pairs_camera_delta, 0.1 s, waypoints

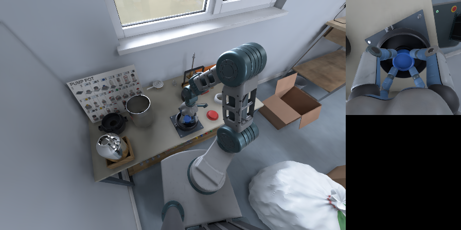R 98 19 836, 0 54 84, -69 61 -39, 52, tips 0 -35 157, 35 0 157, 0 36 157, -35 0 157. Base. Camera 783, 0 -54 -84

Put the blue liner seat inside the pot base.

position x=+0 y=+3 z=+4 rotation rx=+0.3 ry=-0.1 rz=-0.5 grip=-14 thumb thumb_x=+0 thumb_y=+12 thumb_z=-5 index index_x=-20 index_y=+0 index_z=-8 middle middle_x=+0 middle_y=-21 middle_z=-8 ring ring_x=+17 ring_y=+0 ring_z=-7
